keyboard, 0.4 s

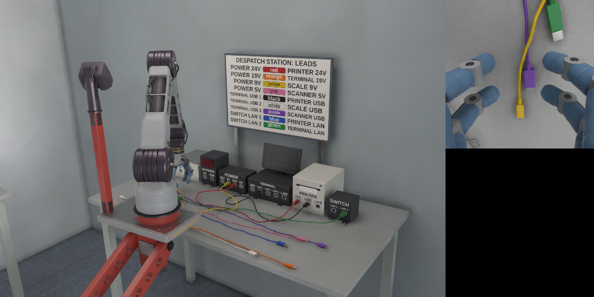R -236 796 1943, 0 100 1, -80 0 -60, 44, tips 18 -30 147, 18 30 147, -18 30 146, -18 -30 147. Base. Camera 1661, -1 31 95, 100 4 0

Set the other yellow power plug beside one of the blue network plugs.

> a34 f18 w48 k1 q1 x18 thumb 0 9 0 index 0 -8 0 middle 0 -7 0 ring 0 8 0
